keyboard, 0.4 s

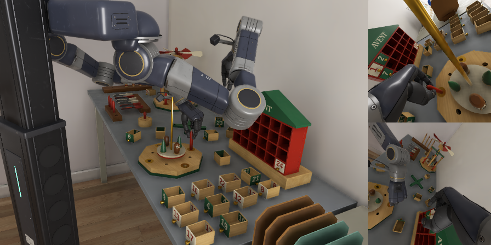R 169 257 1049, 0 100 0, -17 0 98, 22, tips 15 21 124, 15 73 126, 7 43 74, -10 40 66, -21 39 59. L 48 479 1072, 6 100 1, -81 4 59, 1, tips 17 -35 124, 17 -57 125, 6 -45 63, -10 -43 56, -22 -42 51. Base. Camera 568, 1 37 93, 100 -4 0

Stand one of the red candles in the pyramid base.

L> a1 f8 w1 x1 thumb 0 -4 -3 index 1 4 -3
